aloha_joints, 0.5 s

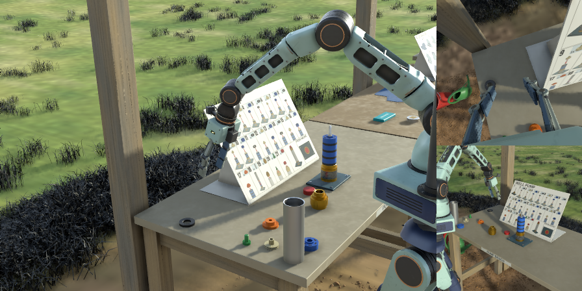R joints -48 46 -11 83 0 32 22, 563 408 973, 34 12 -93, 32 -95 0, 74. Torso joints 423. Base. Camera -872 1195 1656, 81 -46 -35, -51 -86 -4
[-0.834, 0.805, -0.192, 1.445, 0.002, 0.558, 0.391, 0.54, 0.423, 0.000, 0.000, 0.000]

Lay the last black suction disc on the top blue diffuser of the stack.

[-0.886, 1.091, -0.167, 1.088, 0.016, 0.676, 0.457, 0.54, 0.423, 0.000, 0.000, 0.000]
